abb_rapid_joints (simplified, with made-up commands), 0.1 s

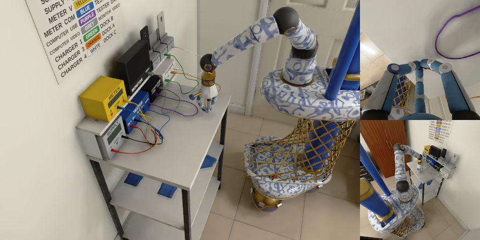R joints -58 46 -45 99 40 51 73, 495 212 858, 1 -1 -100, 22 -98 1, 3, tips 0 -7 145, 10 4 146, -10 4 146. Torso joints 515. Base. Camera 467 1266 1749, 11 -73 -67, -99 -11 -4
MoveAbsJ [-58.2,46.4,-44.7,99.5,40.2,50.9,73.4], v10, fine, tool0;
g_MoveTo 3.4;
Set_thumb [0.0,-7.3,144.5];
Set_index [10.2,3.9,145.6];
Set_middle [-10.1,4.2,145.6];
Set_torso [515.1];
Set_base [0.0,0.0,0.0];

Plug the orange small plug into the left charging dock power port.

MoveAbsJ [-58.1,42.5,-41.4,103.9,36.2,47.4,59.6], v200, fine, tool0;
g_MoveTo 0.0;
Set_thumb [0.0,-7.0,144.2];
Set_index [5.0,2.5,143.3];
Set_middle [-4.7,3.0,143.2];
Set_base [0.2,-0.1,0.0];
